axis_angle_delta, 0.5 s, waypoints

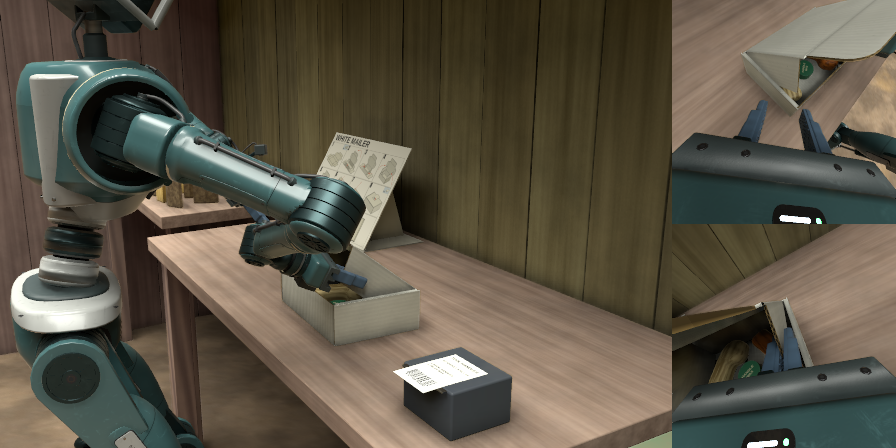R 445 -133 114, 90 1 -44, -6 -99 -15, 3. L 375 166 167, 45 -55 -71, -78 -62 -1, 46. Base. Camera -62 -1282 543, 36 90 -25, 93 -38 -1

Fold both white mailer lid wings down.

right position: 0.0 0.0 -0.1; rotation: 0.63 0.76 0.14 0.4; gripper: 0.6
left position: 3.3 -0.4 5.6; rotation: 0.68 0.30 -0.67 24.3; gripper: 5.2
